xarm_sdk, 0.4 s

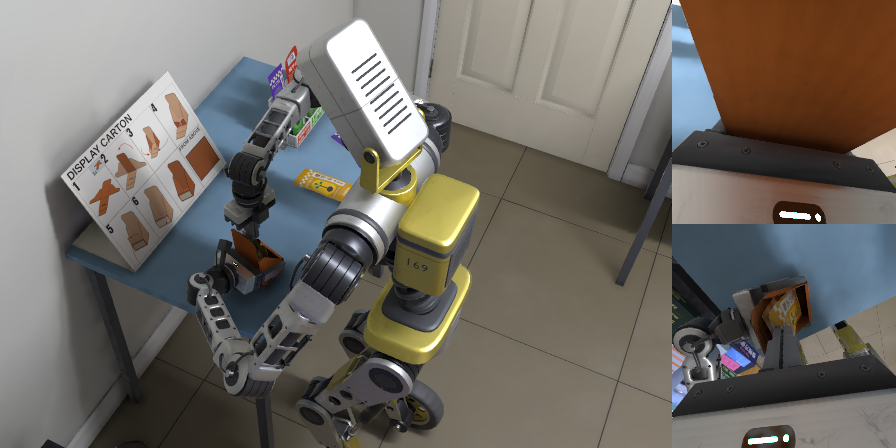R 346 40 921, 0 0 -100, -26 -97 0, 2. L 338 2 804, -26 -93 -28, -96 26 1, 83. Base. Camera -369 1041 2363, 29 -59 -76, -88 -47 2
right.set_servo_cartesian([346.5, 40.3, 921.1, 179.7, 0.0, -15.1])
right.set_gripper_position(14)
left.set_servo_cartesian([337.9, 2.3, 803.8, 178.9, -74.0, -104.3])
left.set_gripper_position(641)
base.move(0.0, 0.0, 0.0)

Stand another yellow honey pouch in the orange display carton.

right.set_servo_cartesian([346.3, 40.5, 921.3, 179.8, 0.0, -15.1])
right.set_gripper_position(114)
left.set_servo_cartesian([337.8, 2.2, 804.0, 179.0, -74.0, -104.3])
left.set_gripper_position(600)
